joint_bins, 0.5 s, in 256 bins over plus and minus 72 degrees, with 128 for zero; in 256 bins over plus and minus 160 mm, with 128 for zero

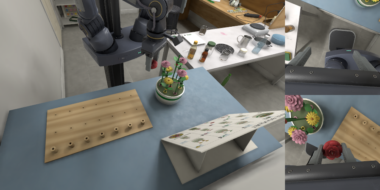R joints -9 33 13 80 -27 77 9, 511 -126 265, 0 0 -100, 34 -94 0, 45. L joints -32 -8 -6 110 -19 87 28, 297 193 351, 0 0 -100, 0 -100 0, 110. Torso joints 574. Camera 863 -456 632, -49 41 -76, 59 81 6

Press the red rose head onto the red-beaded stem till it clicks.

110 152 132 81 125 156 135 83 128 128 128 128 128 128 128 255 128
